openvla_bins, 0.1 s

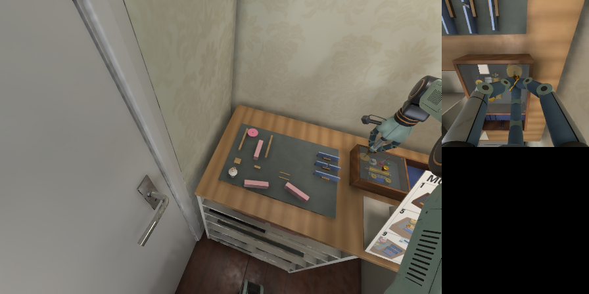R 556 4 735, 0 58 81, 78 -50 36, 2, tips 0 -10 147, 6 5 146, -6 5 146. Base. Camera 699, 0 -58 -82

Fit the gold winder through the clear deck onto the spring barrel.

128 128 129 128 128 128 0 128 128 128 128 128 128 128 128 128 128 128 128
